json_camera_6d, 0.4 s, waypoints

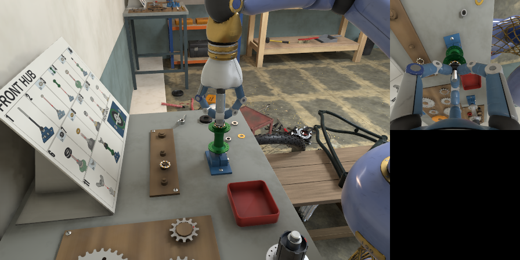R 58 -24 651, 1 85 52, 81 30 -51, 11, tips 0 -15 131, 12 6 132, -11 7 132. Base. Camera 451, -1 -85 -53
{"arm": {"position": [0.058, -0.024, 0.651], "rotation": [0.591, -0.430, 0.682, 0.806, 0.301, -0.509], "gripper": 0.011, "thumb": [0.000, -0.015, 0.131], "index": [0.012, 0.006, 0.132], "middle": [-0.011, 0.007, 0.132]}, "base": [0.000, 0.000, 0.000]}

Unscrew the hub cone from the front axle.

{"arm": {"position": [0.058, -0.022, 0.651], "rotation": [0.147, -0.524, 0.839, 0.989, 0.064, -0.134], "gripper": 0.011, "thumb": [0.000, -0.016, 0.131], "index": [0.012, 0.006, 0.132], "middle": [-0.011, 0.007, 0.133]}, "base": [0.000, 0.000, 0.000]}
